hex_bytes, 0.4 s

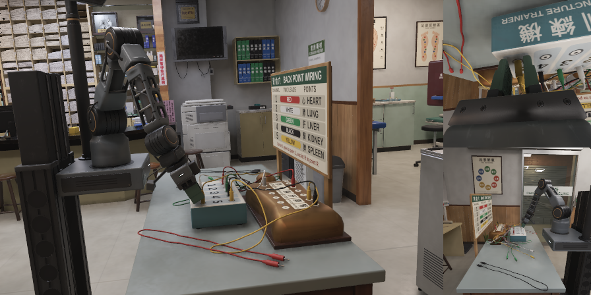R -88 295 953, 46 89 6, -12 0 99, 22. Base. Camera 390, -1 16 99, 100 6 0

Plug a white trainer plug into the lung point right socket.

7F27F76F2800800800C54800800800
